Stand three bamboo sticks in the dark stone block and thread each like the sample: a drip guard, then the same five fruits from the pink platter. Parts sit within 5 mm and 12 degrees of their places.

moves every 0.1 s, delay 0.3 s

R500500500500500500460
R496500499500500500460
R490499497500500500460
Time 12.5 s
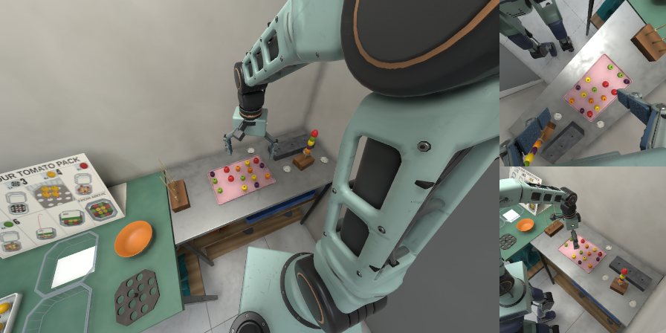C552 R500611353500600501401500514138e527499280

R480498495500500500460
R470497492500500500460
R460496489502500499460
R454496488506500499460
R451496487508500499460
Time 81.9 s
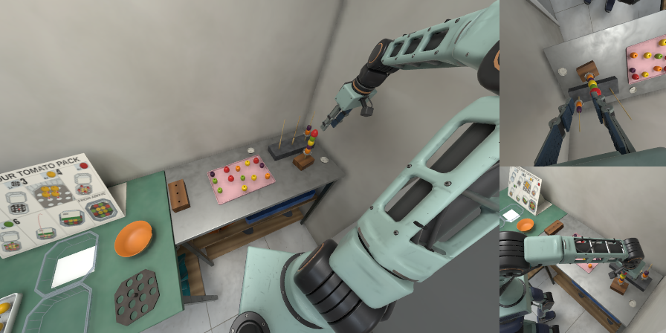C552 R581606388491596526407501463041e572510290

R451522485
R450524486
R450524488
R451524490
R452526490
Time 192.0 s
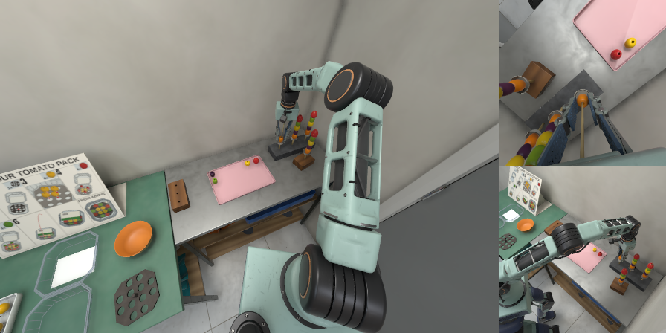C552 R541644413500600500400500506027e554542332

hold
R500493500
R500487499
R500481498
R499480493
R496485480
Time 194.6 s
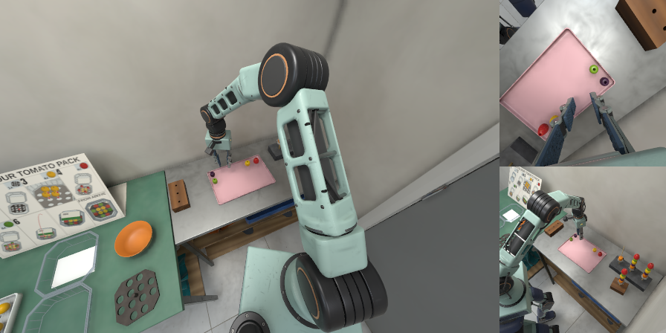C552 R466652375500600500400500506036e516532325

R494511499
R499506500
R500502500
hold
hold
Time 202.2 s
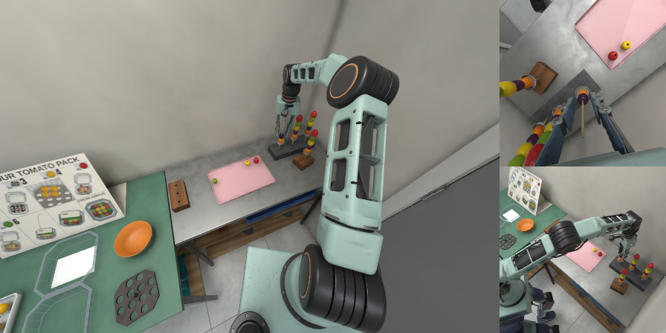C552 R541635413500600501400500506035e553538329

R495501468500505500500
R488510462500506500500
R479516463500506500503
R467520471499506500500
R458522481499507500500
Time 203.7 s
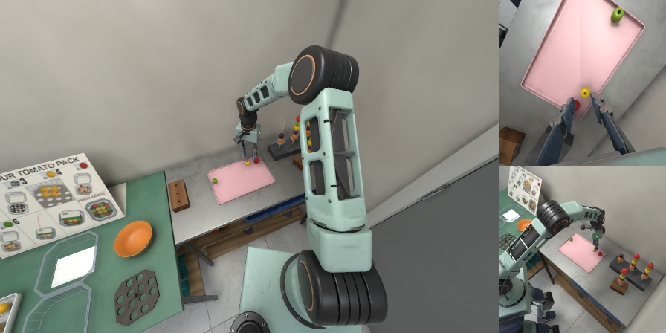C552 R497655391500600500405500532038e532533328

hold
hold
hold
hold
hold
R500507500
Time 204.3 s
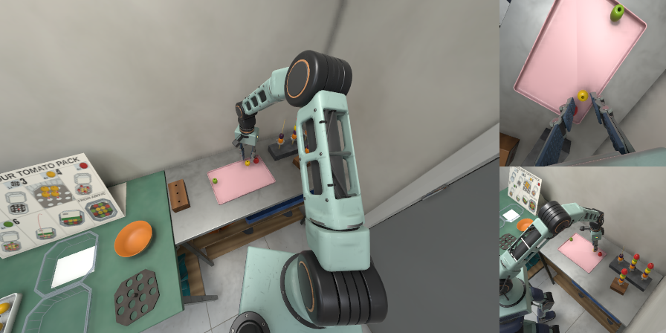C552 R497658391500600501405500532038e531535329

R500515500
R500520500
R500518501
R500512500
hold
hold
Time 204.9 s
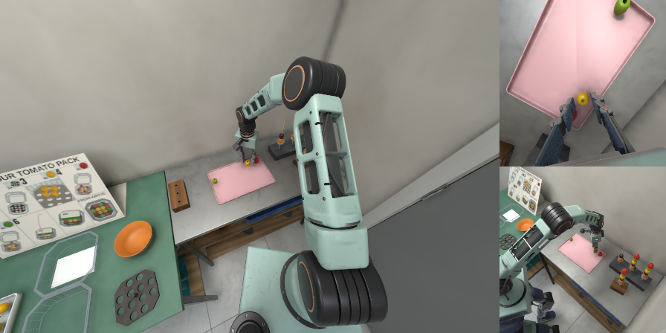C552 R497664391500600500405500532038e530538331

R500500500500500500486
R500500500
hold
hold
hold
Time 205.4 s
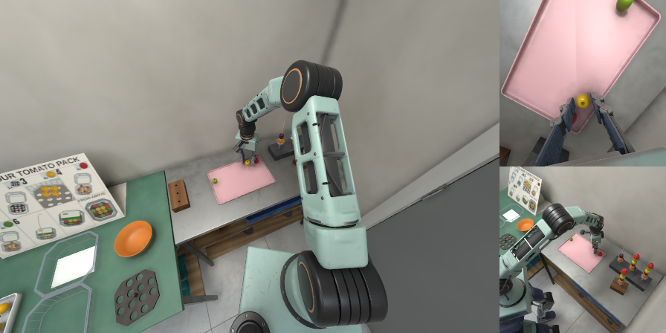C552 R497666391500600500405500532034e529540332

hold
R500493500
R500484500
R502470501
R505460502
R512453506500499500500
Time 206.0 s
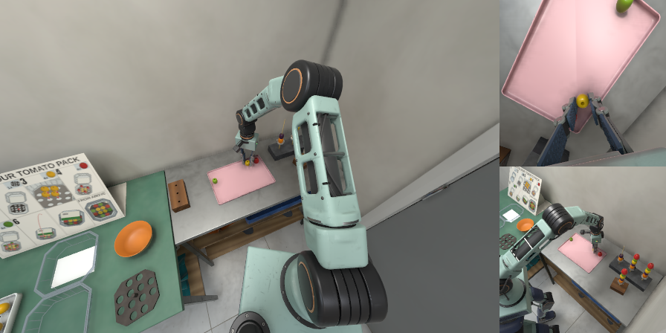C552 R497666391500600500405500532027e530539332

R520452510500498500500
R526452514499495500500
R528454514499493500500
R530455515500493500500e519491493
R531455516500494499500
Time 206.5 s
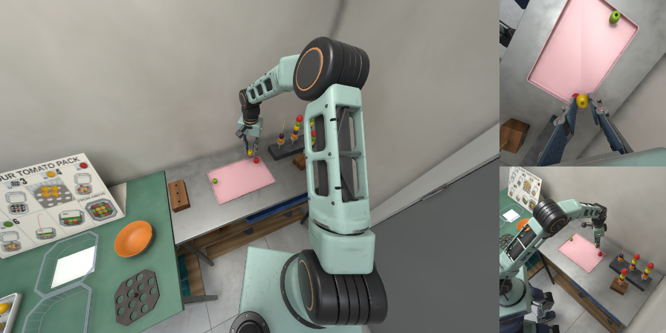C552 R502644393500600501405499530027e534528325

R532456517500493499500
R532457517499492500500
R534459517499492500500
R534462517500493500500
R534464518500495499500
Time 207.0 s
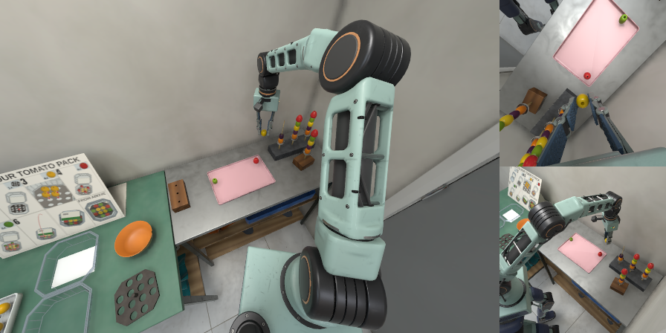C552 R518620401500600501402500518027e543524320

R533470517500497499500
R526482514
R517492510
R509498505
hold
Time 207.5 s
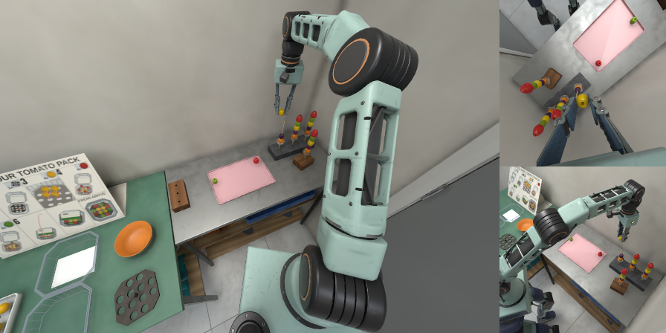C552 R536599410500600501400500506027e548527323

hold
hold
R500500500500499500500
hold
hold
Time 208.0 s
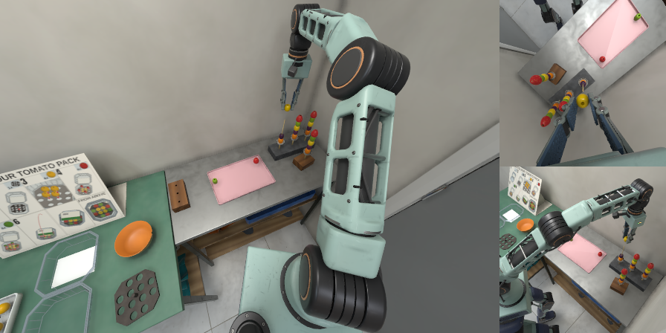C552 R541597413500600501400500506027e549530325

R500506500
R499514500
R499523500
R500527500
R500525499
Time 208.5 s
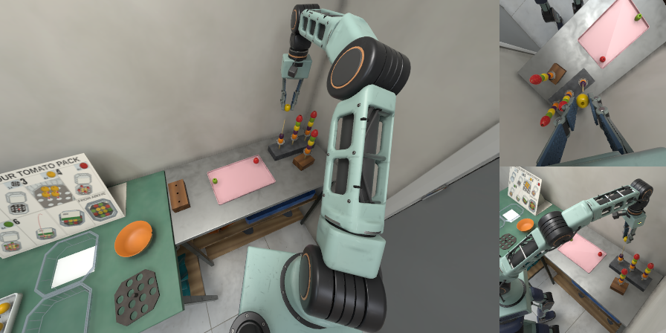C552 R541598413500600501400500505027e549530325

R500521499
R499523500
R500530501e506507504
R500538500
R500540500
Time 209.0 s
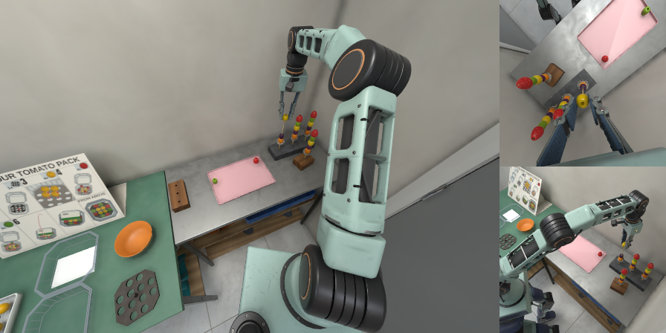C552 R541610412500600500400500506027e550531325

R500531500
R500520500501500500512
R500508500
hold
R500500500
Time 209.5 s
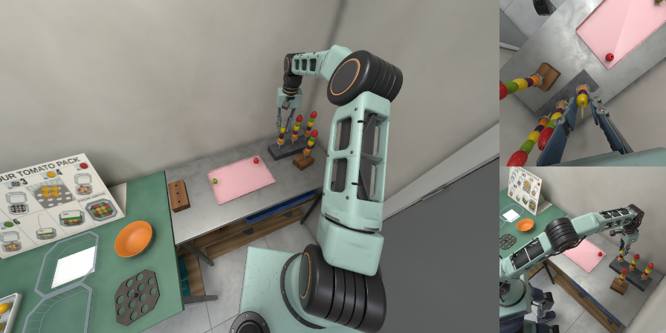C552 R541629413500600500400500506027e552536328

hold
hold
hold
R500493500
R500486500
R499482497
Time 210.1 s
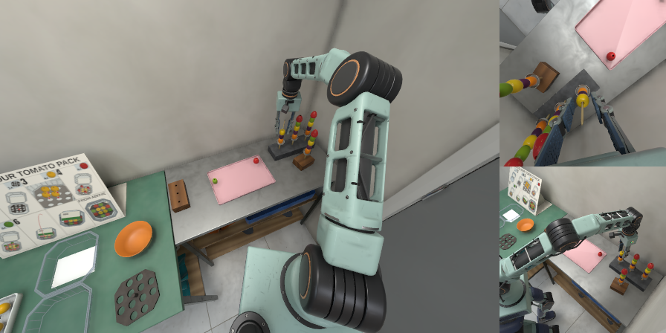C552 R541631413500600501400500506039e552536328

R498484492499501500500
R497491484499503500500
R495499476500506500500
R491505464500509500500
R485508456500511500500
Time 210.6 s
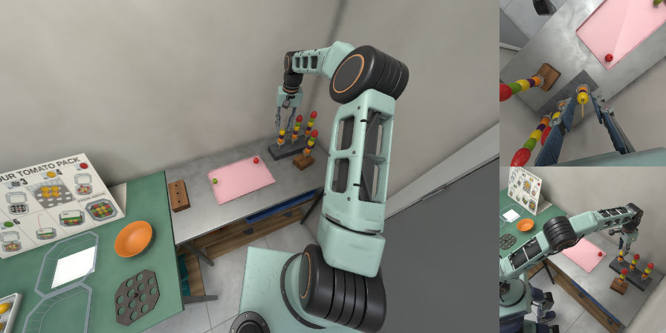C552 R540625411500600501400500506039e552533326

R476510456500510501500
R467511460499510501497e489481481
R459511467499511500500e484488489
R455511472499513500500
R450510476499515500500
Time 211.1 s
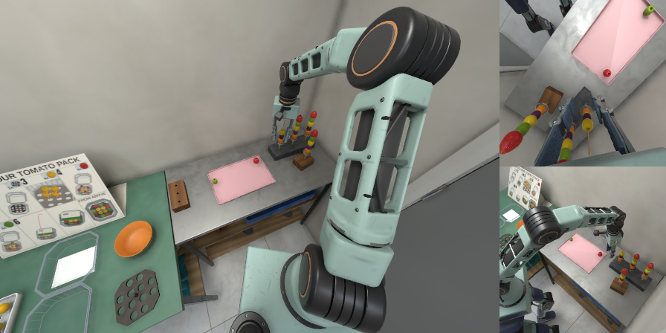C552 R533627392500600502402500522039e550519314

R451509480500514500500
R449509482500514500500
R448509483500513501500
R448509485500514501500
R449510486500516501500
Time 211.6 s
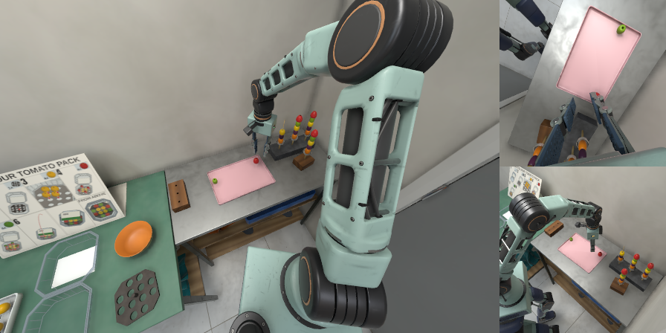C552 R509633378500600501411500545036e538514310

R453511487500517500500
R456512488500517500500
R466511490500513500500
R472510492500509501500
R471515492500506501500e484511506
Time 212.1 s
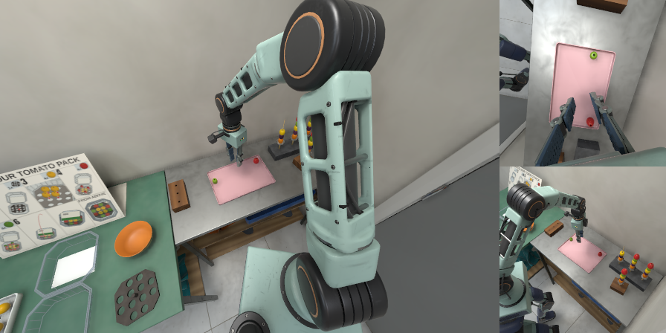C552 R481638369500600501427499568036e522516311

R466523491500506501500e480516508
R467532491500506500500e476520510
R476535493500507500500
R487530497501506501500
R496520499501504501500
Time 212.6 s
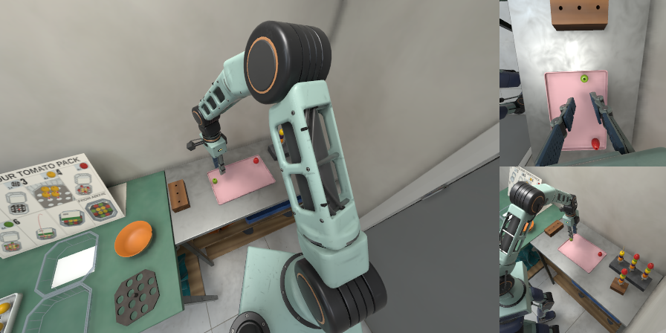C552 R463647364500600500440500580036e510522314

R500509499
hold
hold
hold
hold
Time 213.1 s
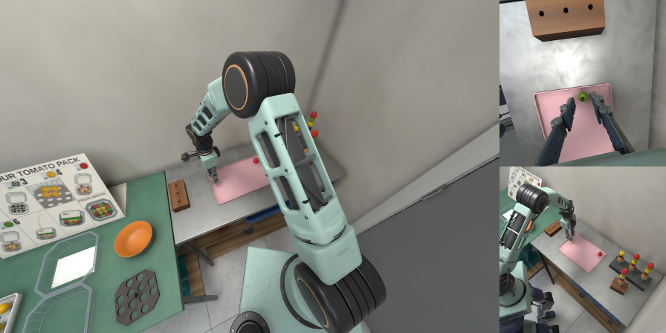C552 R456660363500600501448499585036e503530317

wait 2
R500507500
R499513500
R499516500
R500514501
R500509500
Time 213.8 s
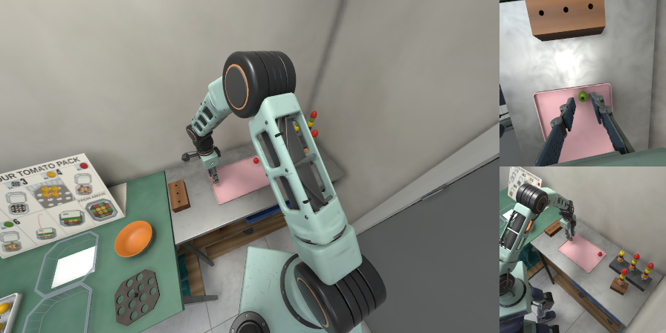C552 R456661363499600501447499585036e503530318

hold
R500500500
R500500500500500500483
hold
hold
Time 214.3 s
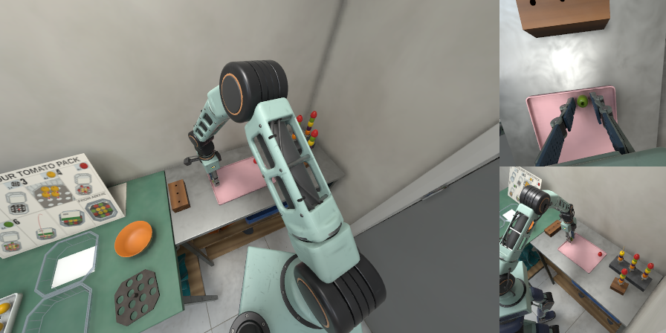C552 R456667363500600501447499585036e501534320

hold
hold
hold
R500493500
R500484500
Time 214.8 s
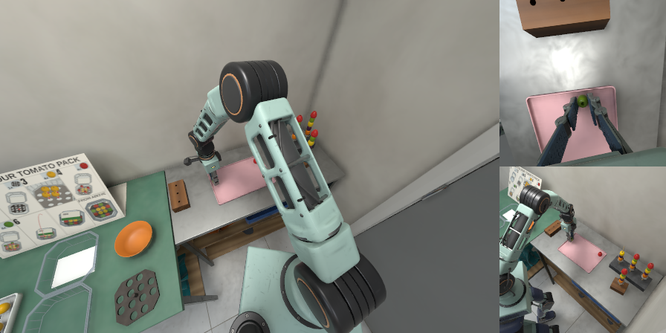C552 R456667363500600501447499585023e501534320

R502472501
R505463503
R514459508
R523461513
R524469514499499500500
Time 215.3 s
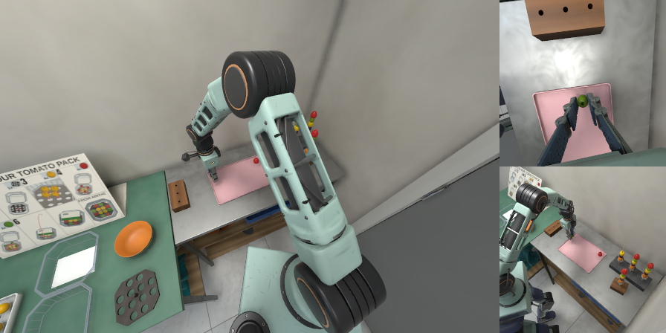C552 R457658363499600501447499585023e503530317

R521477513499497500500
R522480514500492499500
R526477516500487499500
R533473520500483500500
R538471523500482500500
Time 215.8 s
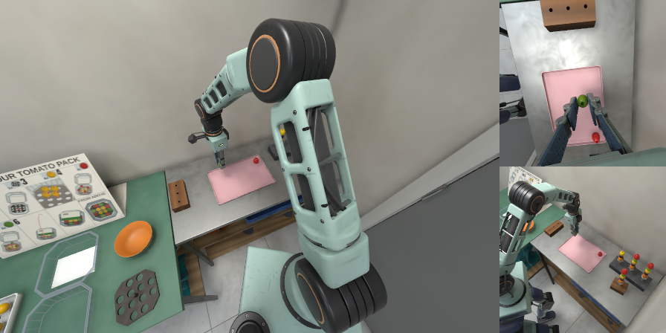C552 R468641369499600500444499583023e513521313

R538472523500484500500e527495501
R536473522500485499500e525497501
R531478519500487499500e519499501
R526483516499488500500e514500501
R528482516499487500500e514500502
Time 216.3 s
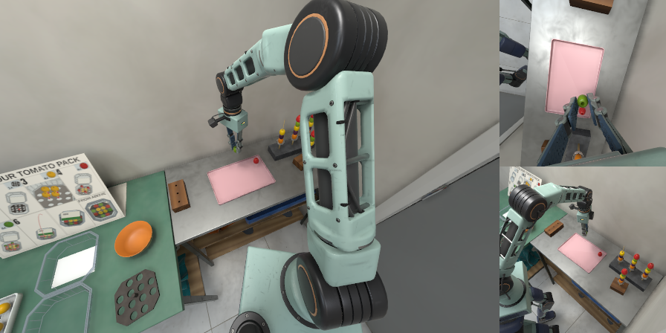C552 R486626380499600501422499563023e525516312

R532480519500484499500e516501502
R532479519500482500500
R531481519500482500500
R527483517500484500500
R522487514500488499500
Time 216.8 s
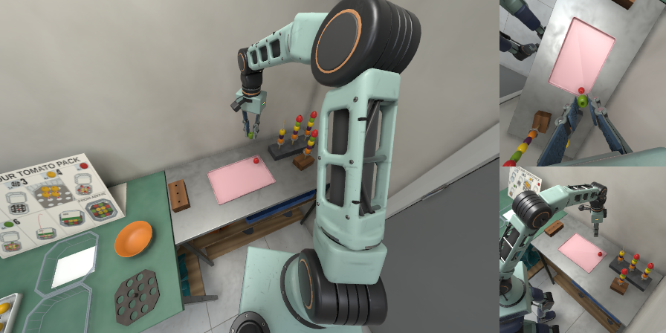C552 R503615390500600501408499540023e535516313

R523487514500492499500
R527485516500495500500
R535482521500496500500
R541481524500495500500
R541484525500495500500
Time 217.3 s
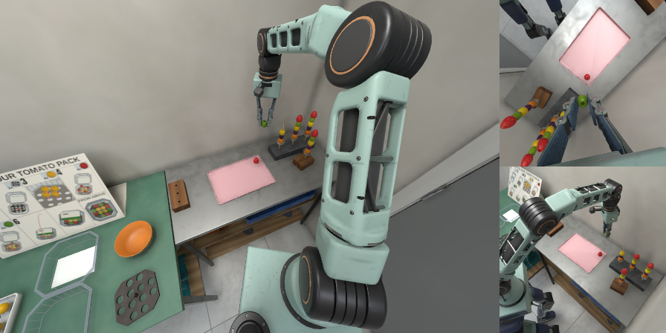C552 R517606398500600500401500517023e541519315

R538488523501495499500
R528493517501496499500
R518497511500497499500
R508499505500498499500
hold
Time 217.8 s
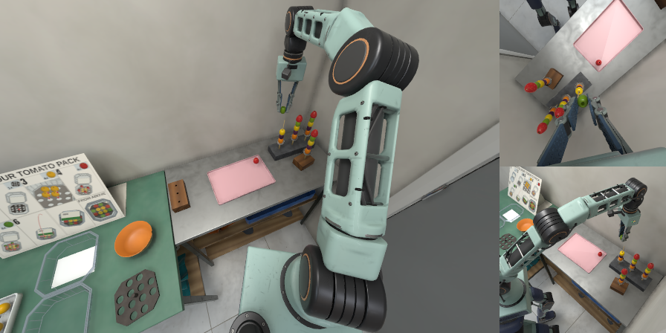C552 R537597410500600501400500508023e547526322

hold
hold
hold
hold
R500500500
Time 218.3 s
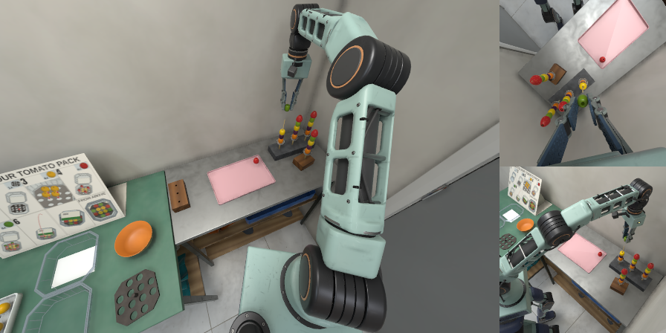C552 R541597412501600501400501506023e548529324

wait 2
R500507500
R500516500
R501524500
R501528500
R500526500
R500523500
R500527500
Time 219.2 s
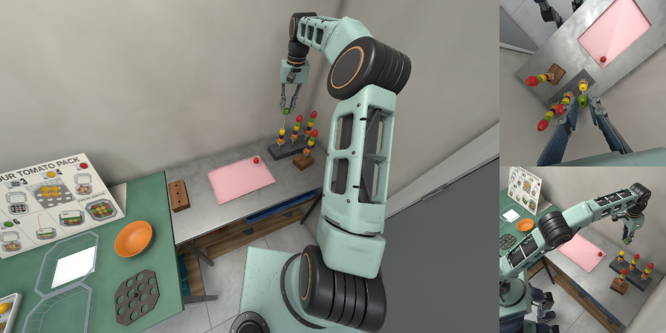C552 R541603412501600500400501506023e549530325

R500533500
R500530501
R500521500501500501512
R500510500
R500502500500500500500
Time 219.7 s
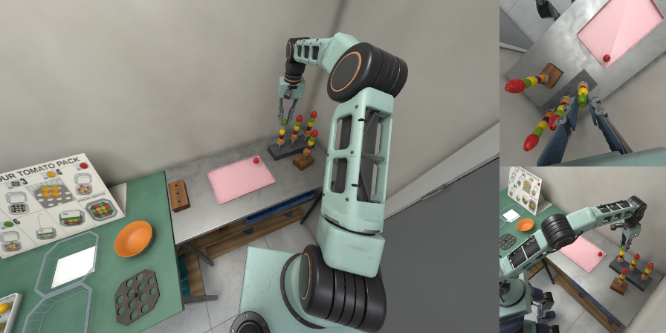C552 R541619412501600500400501506023e550532326

hold
hold
hold
hold
hold
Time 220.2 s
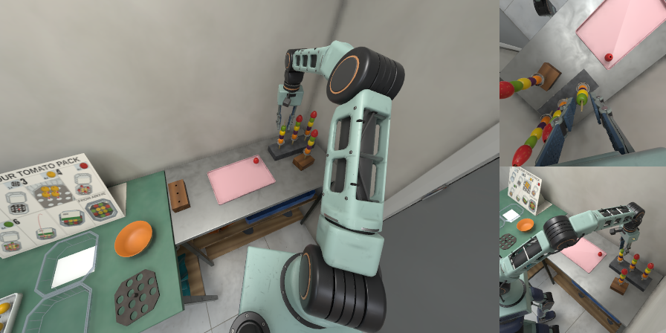C552 R541624412500600501400500506035e551534327

hold
R500493500e503499498
R500485500
R500482498
R499485494500501500500
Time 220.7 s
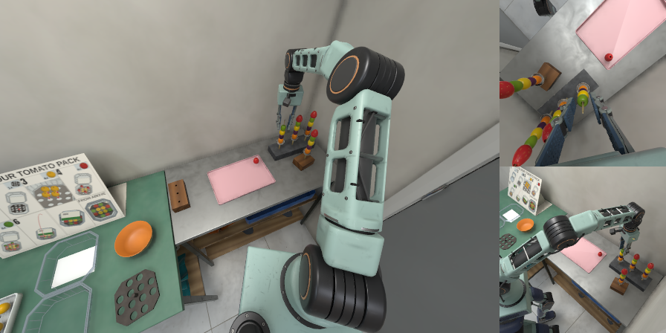C552 R541624412500600501400500506035e551534327

R498495487500504500500
R496505480500507500505
R490515480500508500500
R483519483500508500500
R480519487499509500500
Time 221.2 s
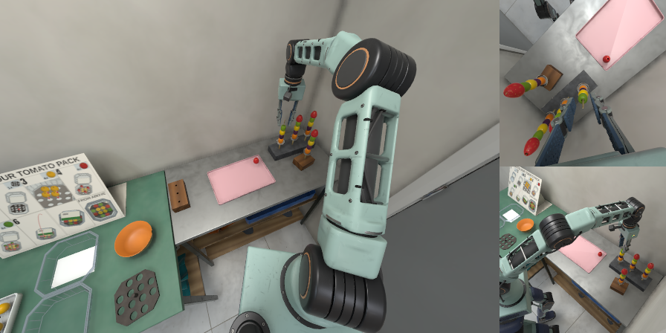C552 R540617410500600501400500508035e551529324

R479519490499511500500
R475521491500512500500
R471523491500513500500
R473521492500513501500
R477519493500512501500
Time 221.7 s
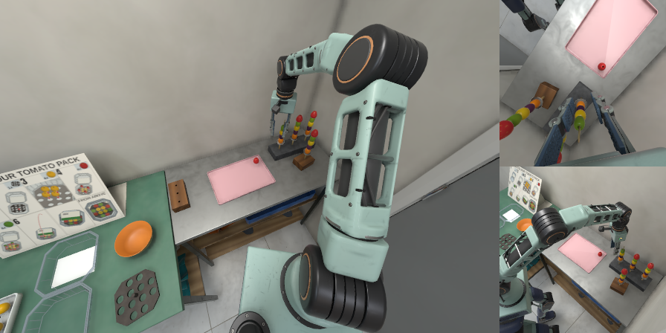C552 R532627401500600501403500525040e548525321

R480519494500512500500
R479520494500512500500
R481520496501509500500
R484521496501505500500
R485528496
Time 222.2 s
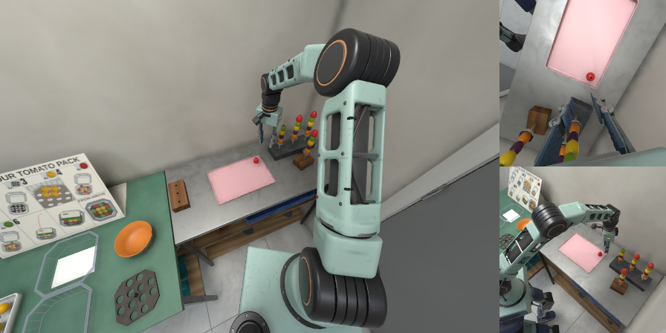C552 R518638397500600500412500547040e540526323

R486535496e495517513
R491531498e498516512
R497521499e499511508
R500510500e499505504
R500503500
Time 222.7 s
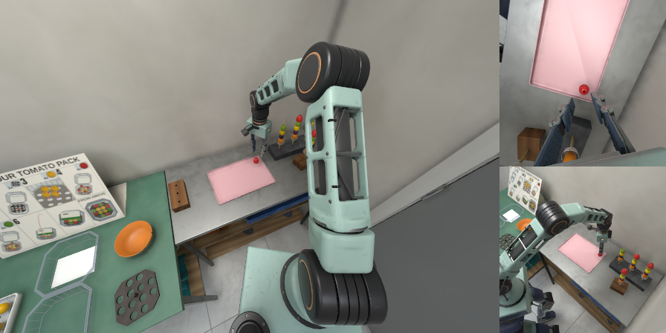C552 R509652395500600501417500555040e535532327

hold
hold
hold
hold
hold
R500508500
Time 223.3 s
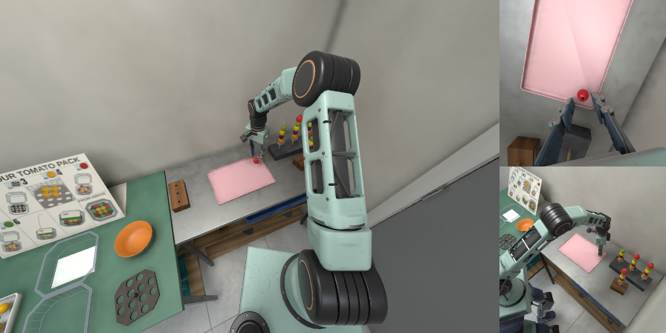C552 R508658395500600501417499555040e534535329

R500515500
R500520500
R500519501
R500513500
hold
hold
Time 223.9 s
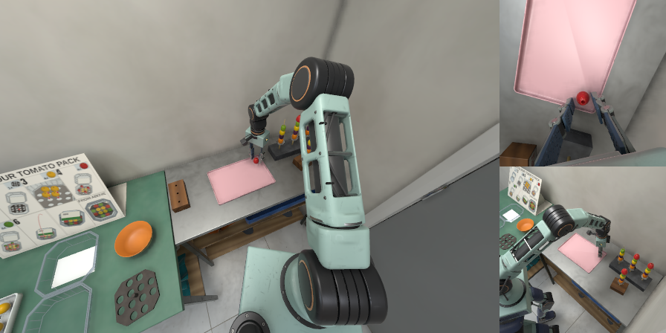C552 R509665395500600501417500555040e534538331

R499499500500500500485
hold
R500500500
hold
hold
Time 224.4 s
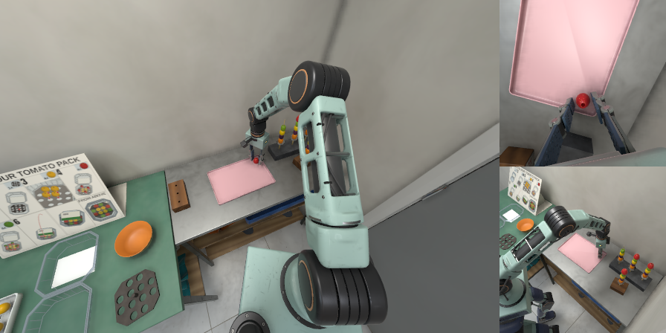C552 R508667395500600501417499555038e533540332

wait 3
R500494500
R500486500
R500473500
R502463501
R507458504
